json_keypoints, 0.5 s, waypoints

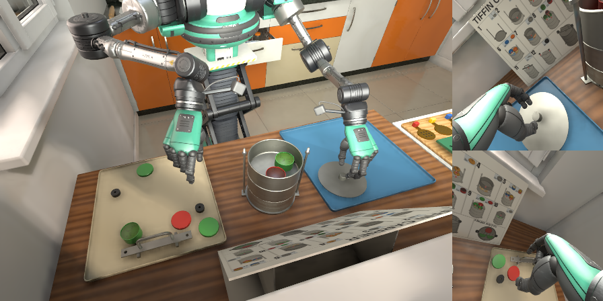R 609 -282 204, 2 -4 -100, 86 -52 3, 36, tips 15 12 124, 15 81 125, 6 43 74, -10 40 66, -22 39 60. L 661 158 60, 1 0 -100, -98 18 -1, 35, tips 15 -22 124, 23 -72 125, 7 -72 126, -10 -40 66, -21 -39 59. Base. Camera 987 -325 624, -68 22 -70, 35 94 -5
{"right": {"points": [607.5, -278.0, 323.7, 585.5, -267.9, 203.0, 633.1, -296.6, 204.7], "thumb": [15.0, 11.8, 124.1], "index": [14.8, 81.4, 125.4], "middle": [6.4, 43.3, 74.1], "ring": [-9.8, 39.9, 65.9], "little": [-21.7, 38.7, 59.7]}, "left": {"points": [659.4, 159.0, 180.2, 633.4, 163.3, 59.9, 687.8, 153.5, 60.5], "thumb": [15.1, -21.8, 124.2], "index": [23.4, -72.0, 125.5], "middle": [6.6, -72.2, 125.5], "ring": [-9.6, -40.1, 65.8], "little": [-21.3, -38.9, 59.1]}, "base": [0.0, 0.0, 0.000]}

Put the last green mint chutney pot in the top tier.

{"right": {"points": [619.8, -445.8, 214.9, 589.7, -436.3, 95.8, 620.0, -484.0, 97.7], "thumb": [14.3, 11.0, 124.1], "index": [14.8, 81.2, 125.5], "middle": [6.4, 43.1, 73.7], "ring": [-9.9, 39.9, 65.6], "little": [-21.5, 38.7, 59.8]}, "left": {"points": [659.4, 158.8, 180.2, 633.2, 163.2, 59.9, 687.8, 153.3, 60.5], "thumb": [15.2, -21.6, 124.2], "index": [23.4, -72.0, 125.4], "ring": [-9.7, -40.1, 65.9], "little": [-21.1, -38.9, 59.1]}, "base": [-0.1, 0.0, 0.000]}
